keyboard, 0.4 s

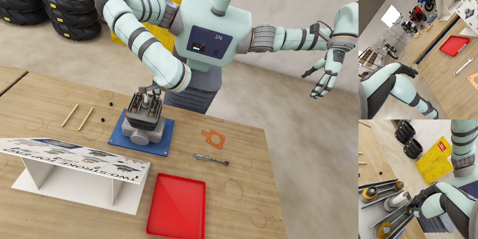R 7 438 421, 1 100 -1, -23 1 97, 6, tips 14 30 105, 20 47 106, 6 49 105. L 500 268 408, 0 100 0, 15 0 99, 81, tips 13 10 103, 18 -89 104, 3 -90 105. Base. Camera 665, 17 79 59, 98 -20 0

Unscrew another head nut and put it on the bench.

R> r1 i1 q48 j1 x6 L> d1
